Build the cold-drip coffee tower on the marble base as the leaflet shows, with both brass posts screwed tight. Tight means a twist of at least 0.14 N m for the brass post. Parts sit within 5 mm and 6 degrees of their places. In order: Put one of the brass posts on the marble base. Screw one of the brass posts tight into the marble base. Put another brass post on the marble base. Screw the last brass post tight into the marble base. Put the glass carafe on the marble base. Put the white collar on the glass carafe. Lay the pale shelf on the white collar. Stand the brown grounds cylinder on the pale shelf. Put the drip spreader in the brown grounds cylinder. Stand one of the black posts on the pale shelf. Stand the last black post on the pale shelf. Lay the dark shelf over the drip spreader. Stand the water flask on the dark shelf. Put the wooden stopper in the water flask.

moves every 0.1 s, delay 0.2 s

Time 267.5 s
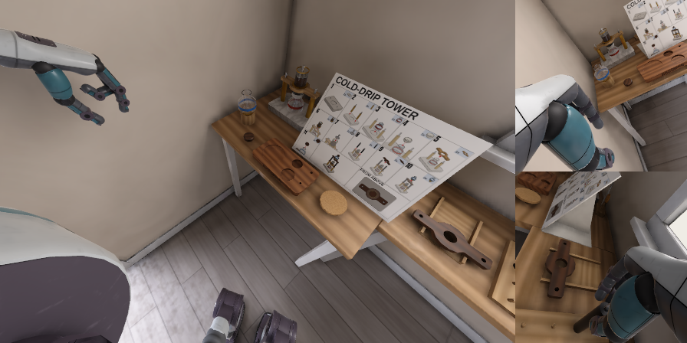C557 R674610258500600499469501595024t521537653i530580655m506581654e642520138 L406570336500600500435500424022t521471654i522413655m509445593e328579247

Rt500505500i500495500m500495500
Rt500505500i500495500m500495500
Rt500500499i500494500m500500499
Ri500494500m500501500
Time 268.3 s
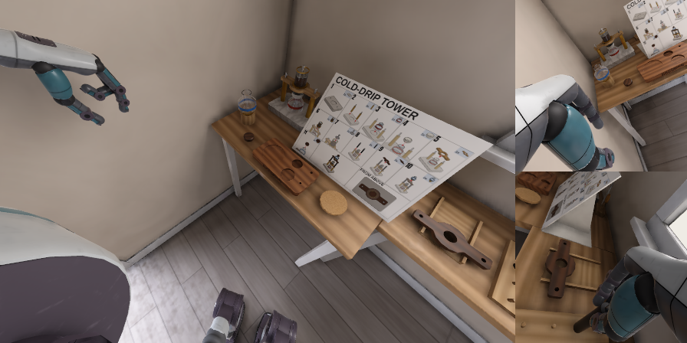C557 R674610258500600499469501595013t522542653i530572655m505577655e642520138 L406570336500600500435500424022t521471654i522413655m509445593e328579247

R500496500t500511497i500495498m501493497
R500488500
R498478503
R495470508
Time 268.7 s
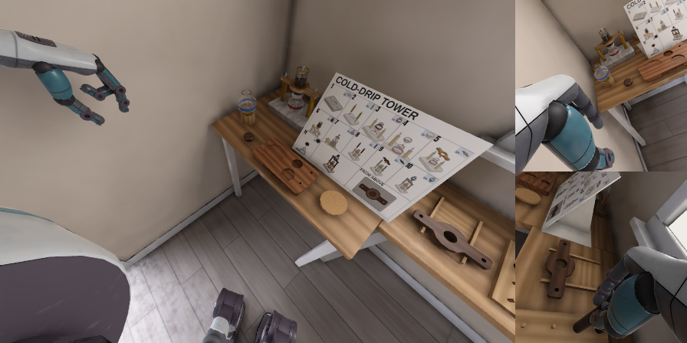C557 R674608258500600499469501595011t522543653i530571654m506577655e642519138 L406570336500600500435500424022t521471654i522413655m509445593e327579246

R489467519
R483470531
R478477541
R475483546
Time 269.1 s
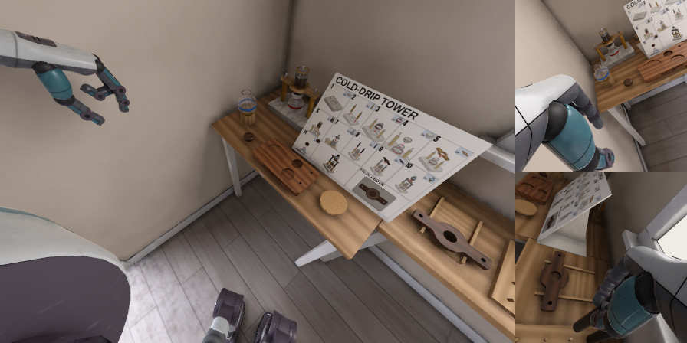C557 R670595265500600499469501595011t522543653i530571654m506577655e643519140 L406570336500600500435500424022t521471654i522413655m509445593e328579247

R474488548
R473490549
R472491548
R473491548
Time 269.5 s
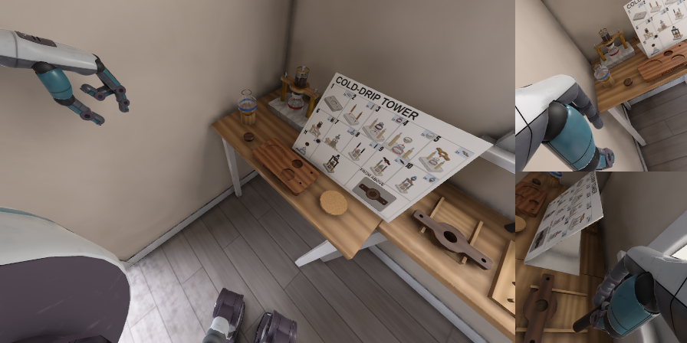C557 R660590284500600499469501595011t522543653i530571654m506577655e650528152 L406570336500600500435500424022t521471654i522413655m509445593e328579247

R473491549
R473491549
R473491548e510529551
R473490548500500500500e507527553
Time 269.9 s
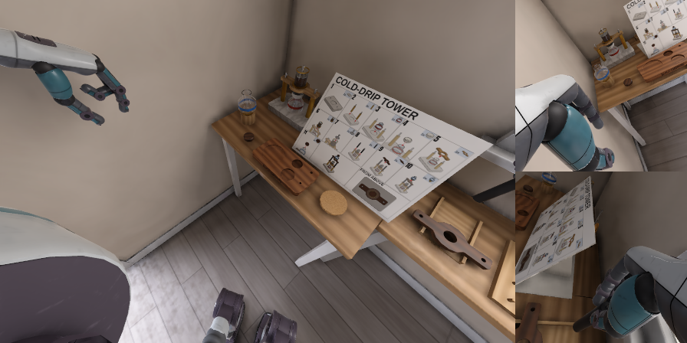C557 R648586304500600499469501595011t522543653i530571654m506577655e656543170 L406570336500600500435500424022t521471654i522413655m509445593e327579247

R472490548e505523554
R472492548i499496499m500492497e502521553
R471492547t500512496i499495498e499519555
R470490546501500500500t500514495m501491496e496517555
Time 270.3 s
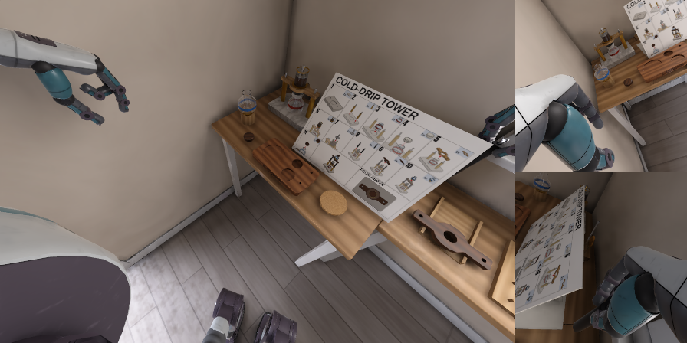C557 R637582324499600498469501595011t522543653i530571654m506577655e658552192 L406570336500600500435500424022t521471654i522413655m509445593e327579247

R468491545t500512496e494513555
R466491544t500513496i500494498e493508552
R465491543t500515495m501490496
R464490542i500493498
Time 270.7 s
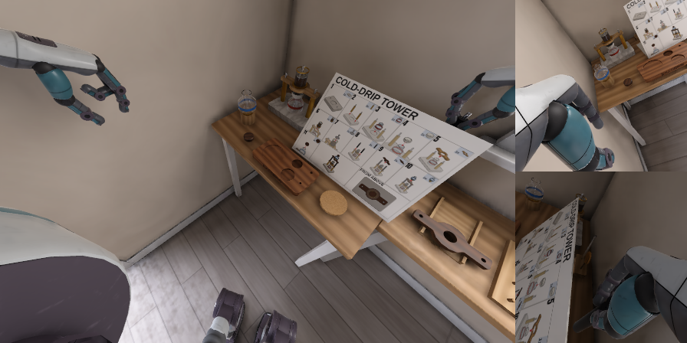C557 R624578343499600499469501595011t522543653i530571654m506577655e655558214 L406570336500600500435500424022t521471654i522413655m509445593e327579247

R462490541t500513496i499495498m500491496
R461491540t500514496i499494498
R460491538t500515495m501490496
R459491537e482496545
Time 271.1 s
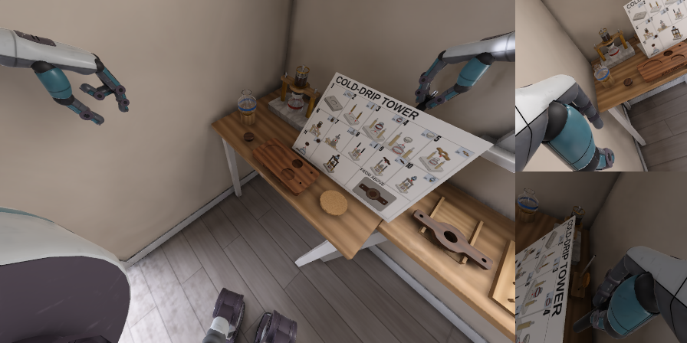C557 R609574360499600499469501595011t522543653i530571654m505577655e650560236 L406570336500600500435500424022t521471654i522413655m509445593e327579247

R459490537
R459490537
R458491537500500500500
R458491537
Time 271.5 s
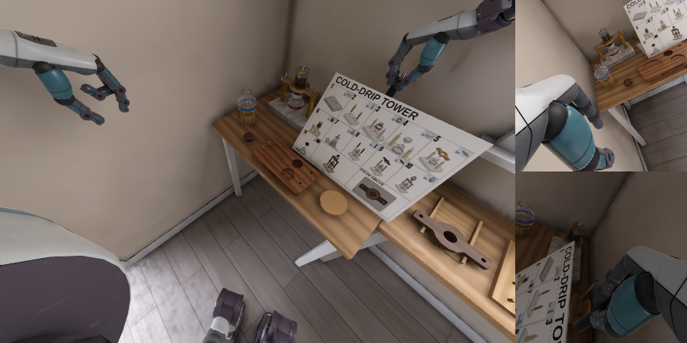C557 R590570377499600499469501595011t522543653i530571654m506577655e641559255 L406570336500600500435500424022t521471654i522413655m509445593e328579247

R459491537e473491541
R459492537e471490540
R459491537e469489539
R459491537e467490537
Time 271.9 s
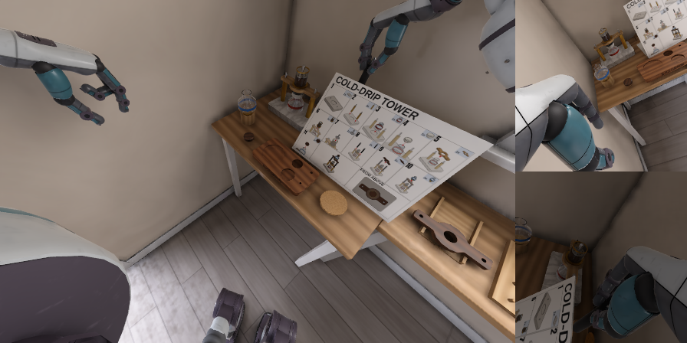C557 R576567391499600498469502595011t522543653i530571654m506577655e630555272 L406570336500600500435500424022t521471654i522413655m509445593e327579247

R461493535e467490534
R465494532e469492529
R471498526e473494524
R476502521e478497518
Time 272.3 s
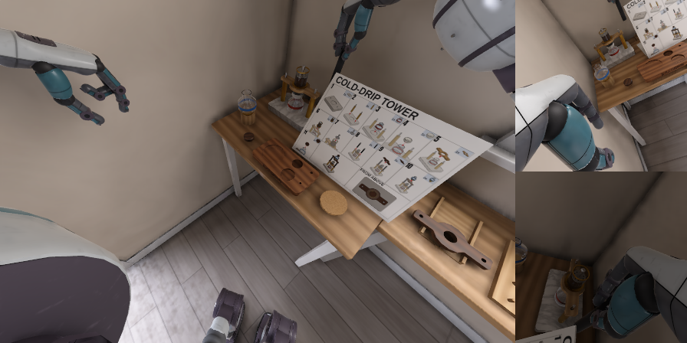C557 R558564407500600498469501595011t522543653i530571654m506577655e616551287 L406570336500600500435500424022t521471654i522413655m509445593e328579247

R484505515e486499511
R492507508
R498507502t499513496i500495498
Rt498510497i500497499m500491496
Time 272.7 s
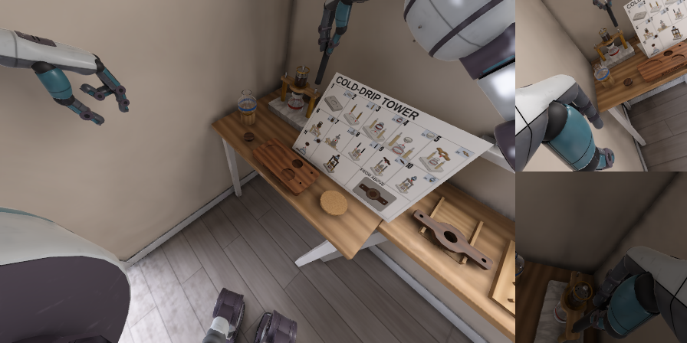C557 R552566412500600499469501595011t522543653i530571654m506577655e609550293 L406570336500600500435500424022t521471654i522413655m509445593e328579247

hold
hold
hold
R500501500
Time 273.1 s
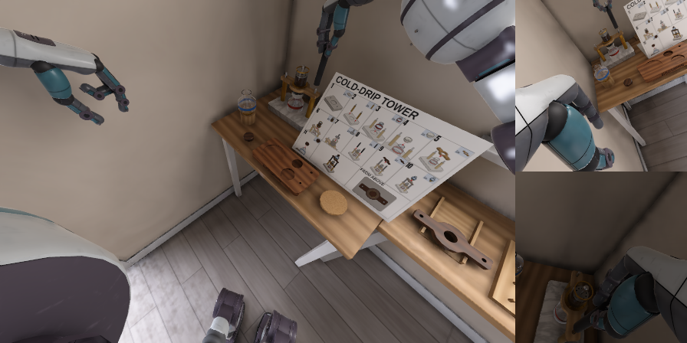C557 R552566412500600499469501595011t522543653i530571654m505577655e609550292 L406570336500600500435500424022t521471654i522413655m509445593e328579247

R500503500
R501505499501500500500
R501505499501500499500
R501505499501500499500
R500505500501500499500
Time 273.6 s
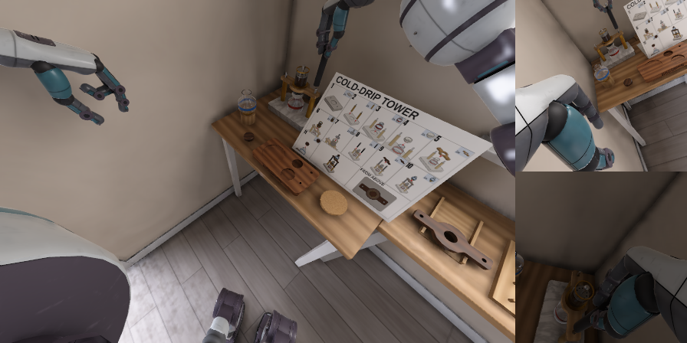C557 R553568412500600500469500595011t522543653i530571654m505577655e610552292 L406570336500600500435500424022t521471654i522413655m509445593e327579247

R500506500
R500506500
R500506499
R500505499
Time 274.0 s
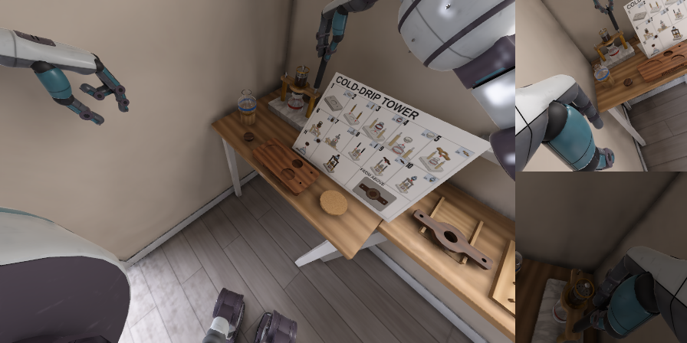C557 R553570412501600501469499595011t522543653i530571654m505577655e610553291 L406570336500600500435500424022t521471654i522413655m509445593e328579247

R500505500
R500505500
R500505500
R500505500
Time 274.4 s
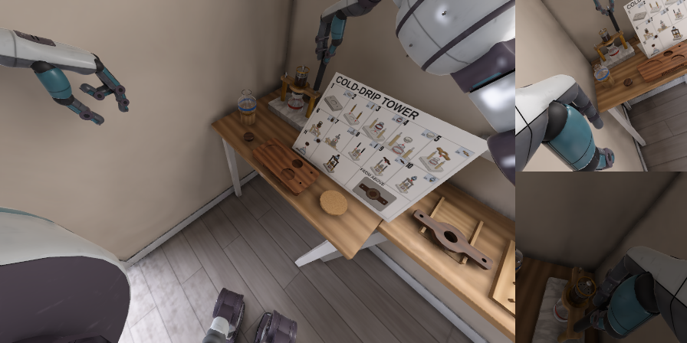C557 R553572411501600501469499595011t522543653i530571654m505577655e610554291 L406570336500600500435500424022t521471654i522413655m509445593e328579247

R500505500
R500505500
R500505500
R500506500
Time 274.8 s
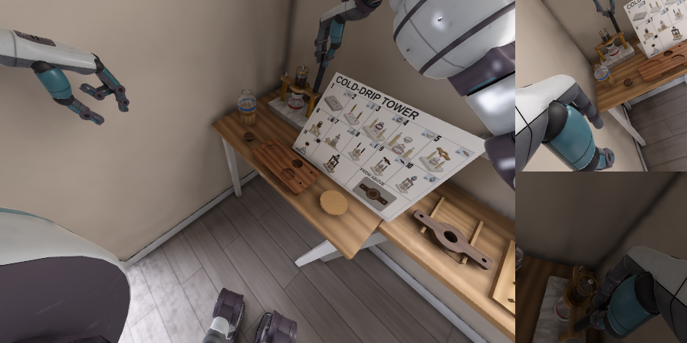C557 R553574411501600501469500595011t522543653i530571654m505577655e610556291 L406570336500600500435500424022t521471654i522413655m509445593e328579247

R500505500
R500500500t497512497m501491496
Rt498512496i500496499
Rt498513496m501490496
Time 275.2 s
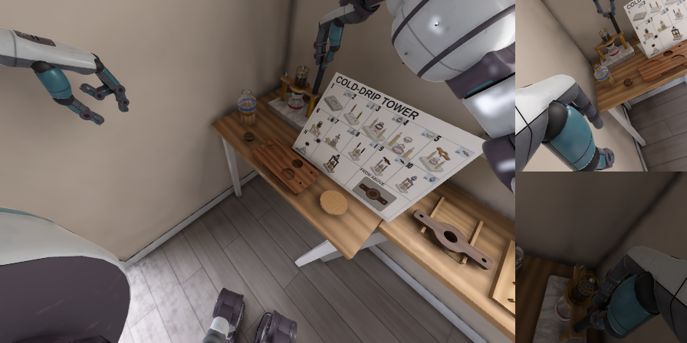C557 R552575411501600501469499595011t522543653i530571654m505577655e610556291 L406570336500600500435500424022t521471654i522413655m509445593e328579247

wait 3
Rt498511497i499497499m501491497
Rt499504499i500499500m500496499
Rt500499500i500501500m500500499
Rm500501500
Ri500501500
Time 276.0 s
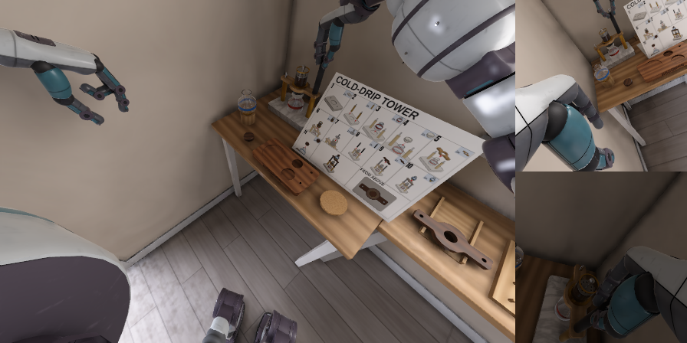C557 R552575411501600501469499595013t522541653i530571654m505578655e610556291 L406570336500600500435500424022t521471654i522413655m509445593e328579247

Rt500499500i500501500m500501500
Rt500498500i500503500m500502500
R501500500t500493499i500508500m500506499
Rt500490499i500512500m500509499
Rt500490500i500512501
hold
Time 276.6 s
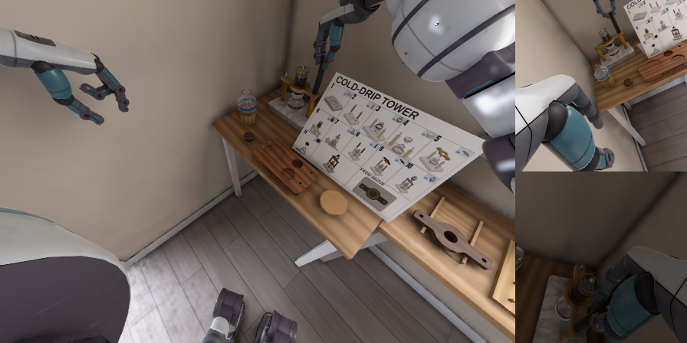C557 R553575411501600501469499595026t522535653i530579654m505584654e610556290 L406570336500600500435500424022t521471654i522413655m509445593e328579247

Rm501500500
hold
R500493500
R500485500
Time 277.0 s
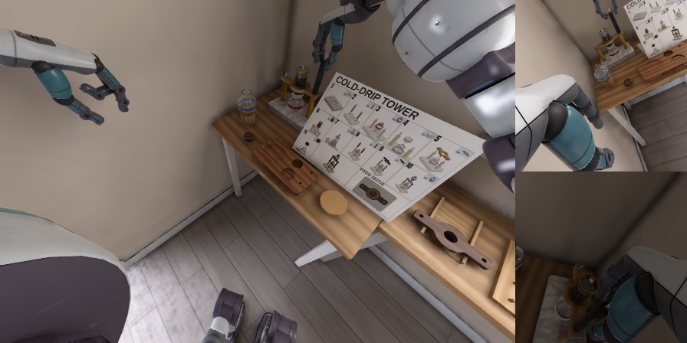C557 R553575411501600501469500595038t521529653i530586655m506587654e610556290 L406570336500600500435500424022t521471654i522413655m509445593e328579247

R500473500
R501465499
R516468496
R536481491e518490487
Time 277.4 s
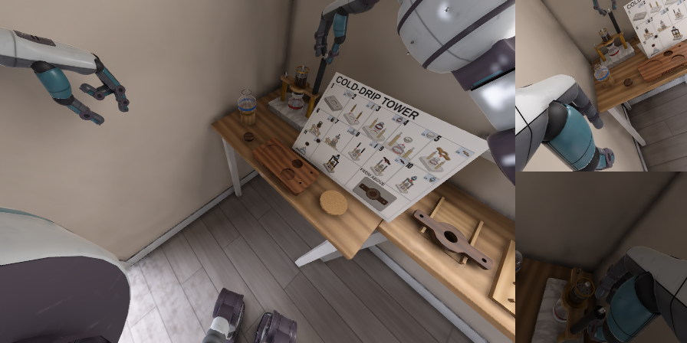C557 R553566411501600501469499595038t521529653i530586655m506587654e610551292 L406570336500600500435500424022t521471654i522413655m509445593e327579247

R552496487e527498478
R555503483
R551508477
R547508471
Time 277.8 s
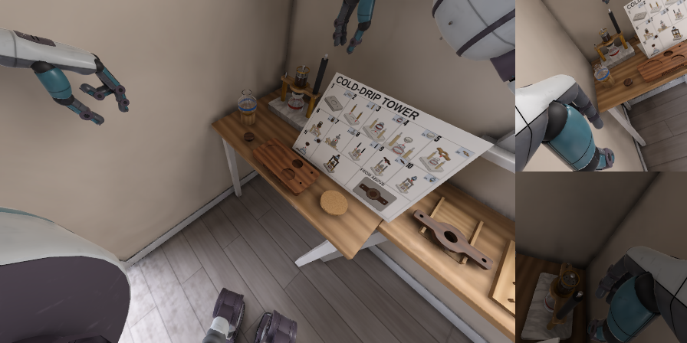C557 R570562407501600501469499595038t521529653i530586655m506587654e619550285 L406570336501600500435500424022t521471654i522413655m509445593e327579247

R543509465
R541509462e533508459
R539509459
R537509458
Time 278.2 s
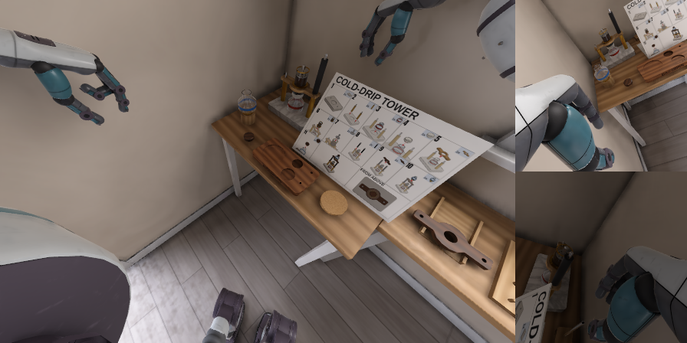C557 R588565393501600501469499595038t521529653i530586655m506587654e632555270 L406570336501600500435501424022t521471654i522413655m509445593e328579246

R534509456
R534509456
R534509456e524504451
R534509456
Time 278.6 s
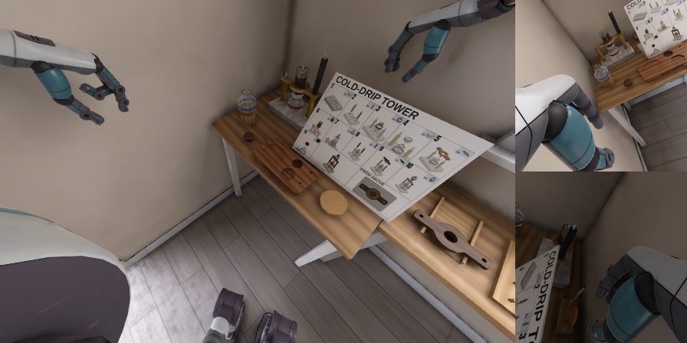C557 R605569373501600502469499595038t521529653i530586655m506587654e643558251 L406570336501600500435501424022t521471654i522413655m509445593e328579246

R534509455
R534509455
R534509456
R534509456e513496448
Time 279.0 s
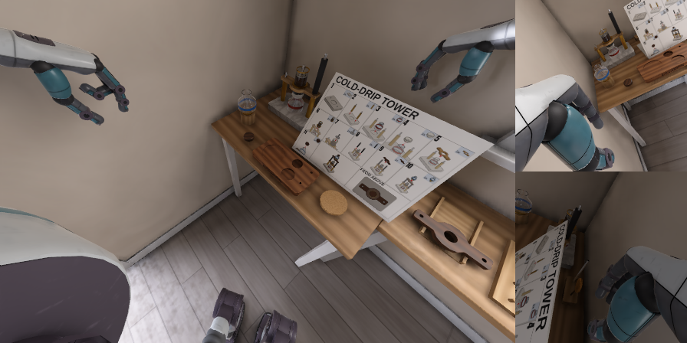C557 R617572357501600501469499595038t521529653i530586655m506587654e652559230 L406570336501600500435501424022t521471654i522413655m509445593e328579247

R534509456e511493447
R534509456e509491447
R534510456e507489447
R534509456
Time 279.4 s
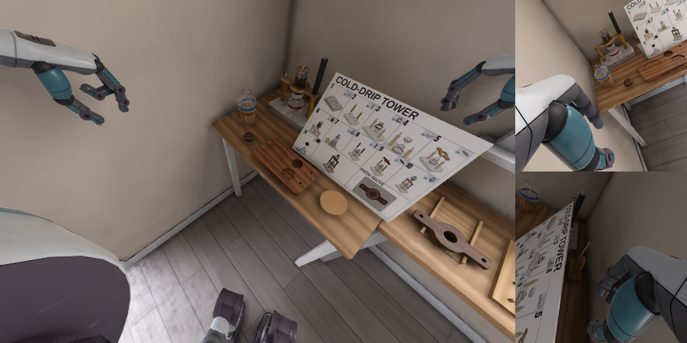C557 R631577339501600501469499595038t521529653i530586655m506587654e656557208 L406570336501600500435501424022t521471654i522413655m509445593e328579246

R534508455
R534509455
R534509456
R534509456
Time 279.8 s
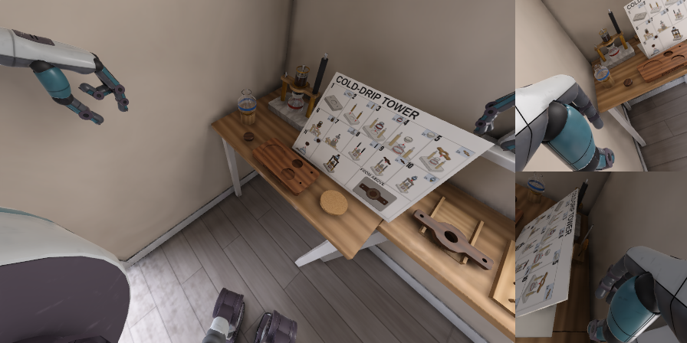C557 R645580320501600501469499595038t521529653i530586655m506587654e658551186 L406570336501600500435501424022t521471654i522413655m509445593e328579247

R534509456
R534509456
R534509456
R534509456
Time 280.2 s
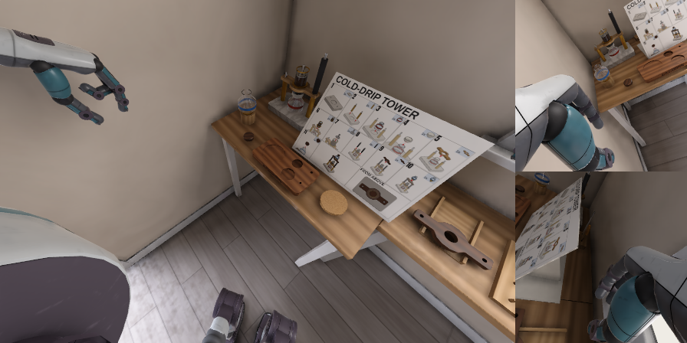C557 R659583302501600501469500595038t521529653i530586655m506587654e655541167 L406570336501600500435501424022t521471654i522413655m509445593e327579247

R534509456
R533509456
R531510458e488480473
R529510462
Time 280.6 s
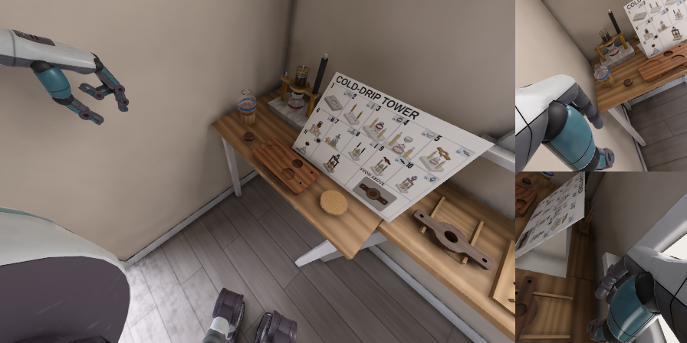C557 R674588281500600501469500595038t521529653i530586655m506587654e650529153 L406570336501600500435501424022t521471654i522413655m509445593e328579247

R525510468
R520512474
R514511483
R508511490
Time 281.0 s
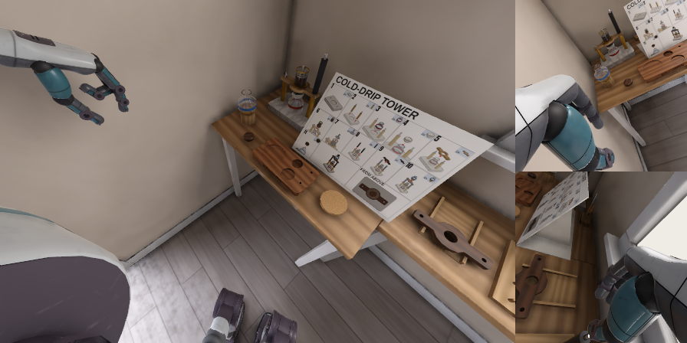C557 R683592270500600501469499595038t521529653i530586655m506587654e647524146 L406570336501600500435500424022t521471654i522413655m509445593e327579247

R504507495
hold
hold
hold
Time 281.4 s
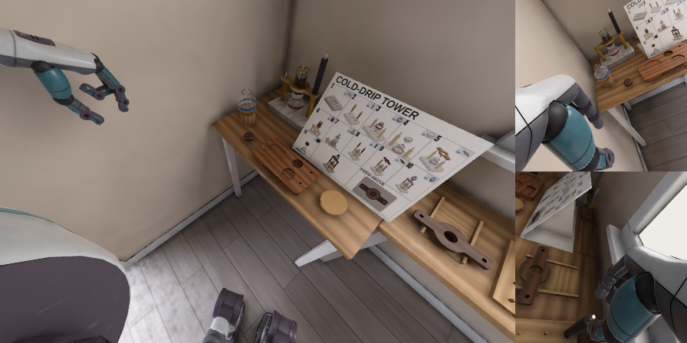C557 R685595267500600500469500595038t521529653i530586655m506587654e646523145 L406570336500600500435500424022t521471654i522413655m509445593e328579247

R500507500
R499514499
R499522499
R500524500
R500524500
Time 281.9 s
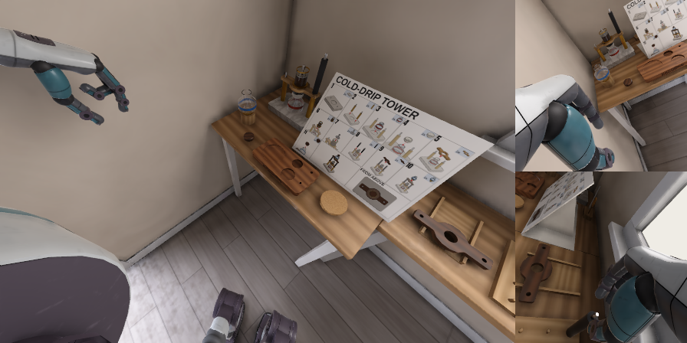C557 R685599267500600500469500595038t521529653i530586655m506587654e647524146 L406570336500600500435500424022t521471654i522413655m509445593e328579247

R500520500
R500515500500501500500
R500510500
R500505500
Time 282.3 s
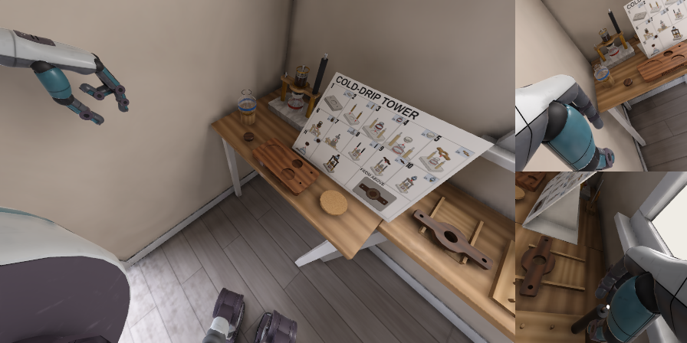C557 R685609266500600500470500595038t521529653i530586655m506587654e647525147 L406570336500600500435500424022t521471654i522413655m509445593e327579247

hold
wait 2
Rt500504500i499495500m500498501
Rt500506500i499494500m500496501
Ri500493499m500496500
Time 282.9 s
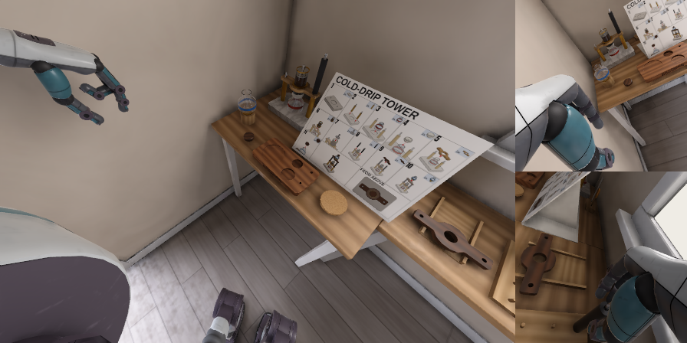C557 R685609266500600500470500595037t522529653i530586655m506587654e647525147 L406570336500600500435500424022t521471654i522413655m509445593e328579247

Rt500505500i500493500m500494500
Rt500504500i500494500m500494500
Rt500504500i500495500
Rt500504500i500494500m500494500
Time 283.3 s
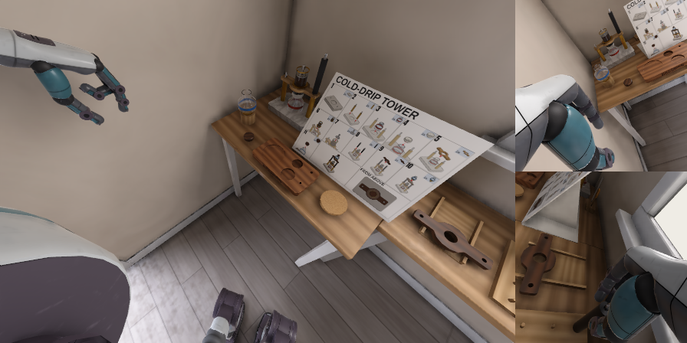C557 R685609266500600500470500595024t522535653i530578655m506581655e647525147 L406570336500600500435500424022t521471654i522413655m509445593e327579247

Rt500504500i500494500m500494500
Rt500504500i500494500m500494500
Rt500503499i500497499m500499499
Rt500510497i500495497m500498498
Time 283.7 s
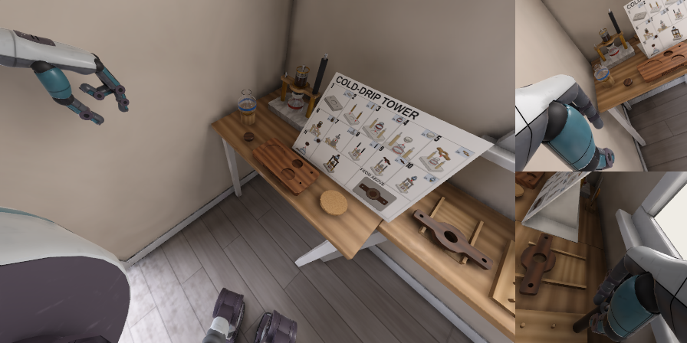C557 R685609266500600500470500595015t522538654i530572655m506575655e647525147 L406570336500600500435500424022t521471654i522413655m509445593e328579247

Rt501516495i500492496m500496497
R500495500t501517495i499490497
R500486500i499491497m500494497
R499475501
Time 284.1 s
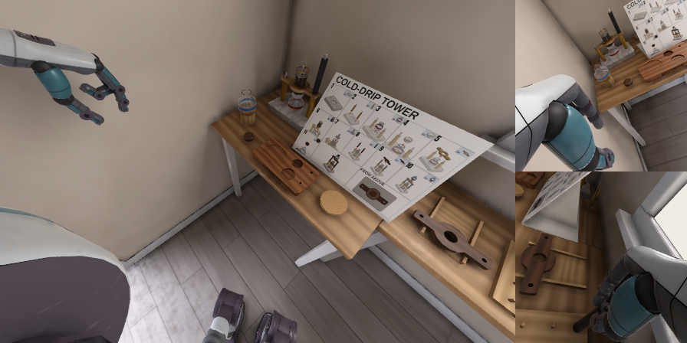C557 R685609266500600500470500595012t522541653i530570654m506576655e647525147 L406570336500600500435500424022t521471654i522413655m509445593e327579247

R497465503
R492459510
R485456519500501500500
R477461529
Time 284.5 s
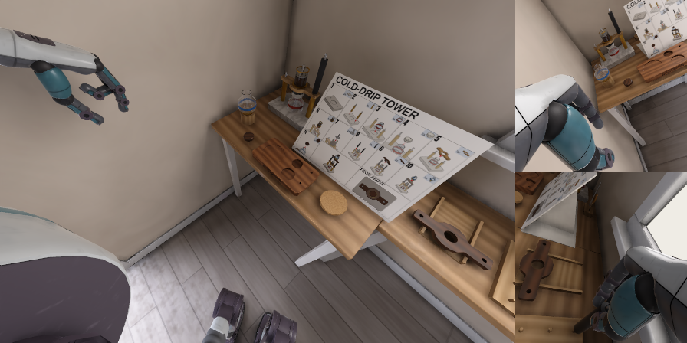C557 R684596268500600500470500595012t521541653i530569654m505575654e647523146 L406570336500600500435500424022t521471654i522413655m509445593e328579247

R472470537500501500500
R468481543500502501500
R467488545
R465491545500501500500
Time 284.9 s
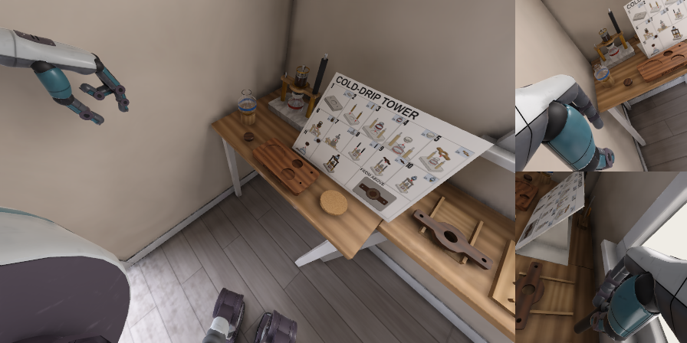C557 R675584280501600500471500596012t521541653i530569654m505575654e650528152 L406570336500600500435500424022t521471654i522413655m509445593e328579247

R465492545500501500500
R465492546500501500500
R465492546501502500500e510529543
R465492546e508525547
